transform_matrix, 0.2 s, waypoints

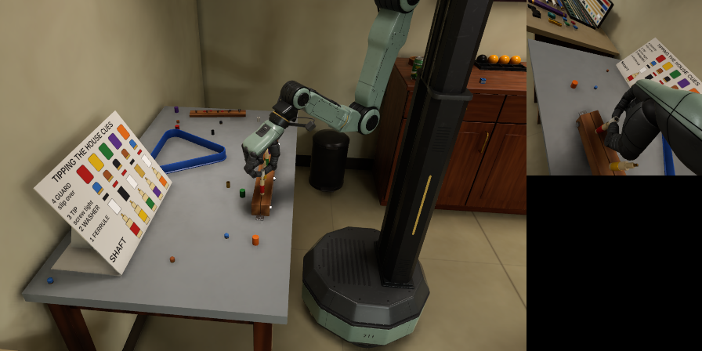R 458 346 113, 3 2 -100, 78 62 3, 2, tips 22 39 128, 25 66 131, 8 54 76, -14 52 67. Base. Camera 346 1323 767, 9 -83 -55, -99 -11 1
matrix: -0.624 0.781 0.026 0.458 0.781 0.624 0.021 0.346 0.000 0.033 -0.999 0.113; gripper: 0.002; thumb: 0.022 0.039 0.128; index: 0.025 0.066 0.131; middle: 0.008 0.054 0.076; ring: -0.014 0.052 0.067
base: 0.000 0.000 0.000

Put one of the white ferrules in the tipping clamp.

matrix: -0.624 0.781 0.025 0.459 0.781 0.624 0.020 0.346 0.000 0.033 -0.999 0.105; gripper: 0.000; thumb: 0.023 0.043 0.126; index: 0.026 0.062 0.129; middle: 0.008 0.053 0.077
